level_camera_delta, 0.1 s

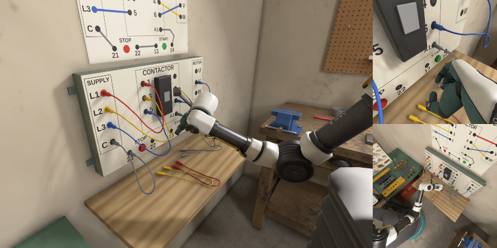R -42 362 740, -57 82 11, 23 2 97, 11, tips 17 28 106, 17 65 107, 6 44 74, -10 40 66, -22 39 59. Base. Camera 549, -1 41 91, 100 2 0

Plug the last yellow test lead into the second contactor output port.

R477552488500500497500t501500501i500500500m500500500r500500500l500500499 B500500500
